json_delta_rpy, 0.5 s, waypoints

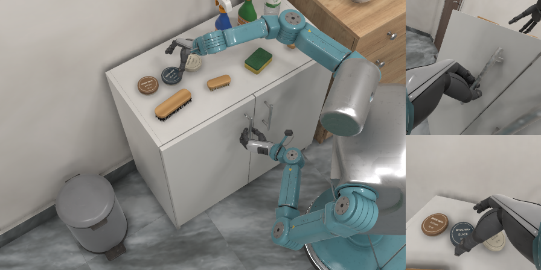R 814 -253 882, 43 30 -85, 57 -82 0, 96, tips 15 -12 123, 21 106 124, 4 106 125. L 518 -159 647, 44 -84 -33, -89 -46 0, 7, tips 16 -35 124, 21 -56 125, 4 -58 125. Camera 427 844 2255, 14 -50 -85, -98 -20 -4

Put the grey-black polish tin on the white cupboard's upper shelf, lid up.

{"right": {"position": {"x": 2.3, "y": 3.4, "z": -15.2}, "thumb": {"thumb_x": 0.0, "thumb_y": 5.2, "thumb_z": 1.6}, "index": {"index_x": 0.0, "index_y": -3.2, "index_z": 1.1}, "middle": {"middle_x": 0.0, "middle_y": -1.5, "middle_z": 0.0}}, "left": {"position": {"x": -0.2, "y": 0.6, "z": 0.0}, "grip": 0.00, "thumb": {"thumb_x": -0.4, "thumb_y": -6.3, "thumb_z": 0.0}, "index": {"index_x": 0.0, "index_y": 5.0, "index_z": 0.0}, "middle": {"middle_x": 0.0, "middle_y": 5.2, "middle_z": 0.1}}}
